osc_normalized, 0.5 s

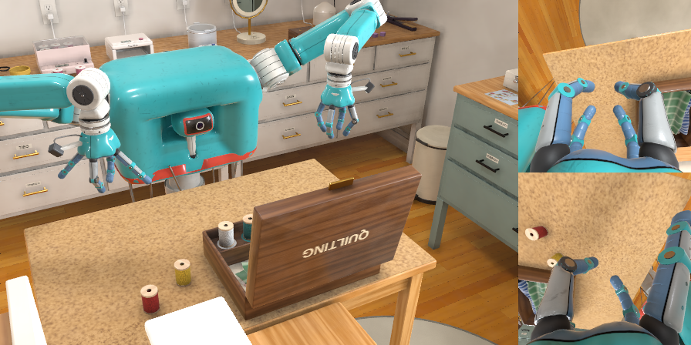R 367 -295 198, 1 0 -100, -82 57 -1, 29, tips 0 -21 123, 96 0 108, 0 21 123, -96 0 109. L 364 301 193, 0 0 -100, 82 58 0, 42, tips 0 27 123, 28 0 124, 0 -28 123, -28 0 124. Base. Camera 1400 -451 794, -77 39 -50, 46 89 0

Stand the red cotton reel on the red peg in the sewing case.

[0.007, 0.009, 0.000, 0.000, 0.000, 0.000, 0.54, 0.000, 0.000, 0.000, 0.000, 0.000, 0.000, 0.000, 0.000, 0.000, 0.000, 0.000, 0.000, -0.002, 0.004, 0.000, 0.000, 0.000, 0.000, 0.33, 0.000, 0.000, 0.000, 0.000, 0.000, 0.000, 0.000, 0.000, 0.000, 0.000, 0.000, 0.000, -0.090, -0.069, 0.362]
